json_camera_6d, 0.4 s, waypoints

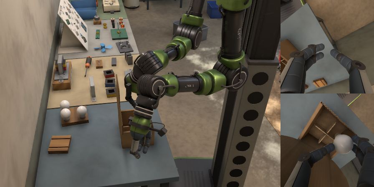R -20 59 1253, 1 83 55, 79 33 -51, 38, tips 0 8 136, 12 63 146, -12 63 146. L -1 196 1040, -3 82 57, -45 50 -74, 14, tips 0 16 145, 12 -15 147, -12 -15 147. Base. Camera 1734, -1 -82 -57
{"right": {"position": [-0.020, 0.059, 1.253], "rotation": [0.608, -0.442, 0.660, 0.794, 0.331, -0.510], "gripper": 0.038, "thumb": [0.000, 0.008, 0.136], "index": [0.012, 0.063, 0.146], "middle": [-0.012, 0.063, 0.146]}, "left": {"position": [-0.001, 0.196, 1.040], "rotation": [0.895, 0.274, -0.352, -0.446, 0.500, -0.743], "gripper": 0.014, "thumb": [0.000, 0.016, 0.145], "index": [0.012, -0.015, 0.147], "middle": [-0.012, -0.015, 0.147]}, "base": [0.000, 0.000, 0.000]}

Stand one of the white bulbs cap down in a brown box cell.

{"right": {"position": [-0.020, 0.073, 1.262], "rotation": [0.608, -0.447, 0.656, 0.793, 0.329, -0.512], "gripper": 0.023, "thumb": [0.000, 0.011, 0.134], "index": [0.012, 0.060, 0.147], "middle": [-0.012, 0.060, 0.147]}, "left": {"position": [-0.001, 0.196, 1.041], "rotation": [0.895, 0.274, -0.353, -0.446, 0.499, -0.743], "gripper": 0.015, "thumb": [0.000, 0.017, 0.146], "index": [0.012, -0.015, 0.147], "middle": [-0.012, -0.015, 0.147]}, "base": [0.000, 0.000, 0.000]}
